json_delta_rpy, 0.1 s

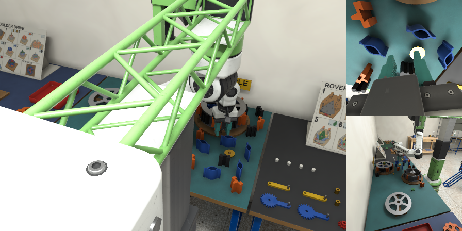R 592 8 114, 0 1 -100, 52 -85 -1, 36. Base. Camera -443 -203 984, 73 31 -60, 39 -92 0

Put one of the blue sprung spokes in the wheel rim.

{"arm": {"position": {"x": 2.8, "y": -26.3, "z": -1.7}, "rotation": {"roll": -0.3, "pitch": -0.3, "yaw": -2.3}}}
